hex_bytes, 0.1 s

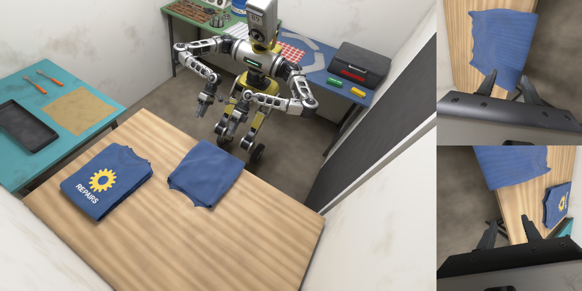R -26 929 894, -35 79 -51, -44 -62 -65, 51. L 143 929 781, -34 78 -52, 43 62 65, 51. Base. Camera 1841, 7 80 60, 100 -8 0

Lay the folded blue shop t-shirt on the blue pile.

84B7A07EE75A7F88037F97A985D7EF8AA80E7F27F3800800800
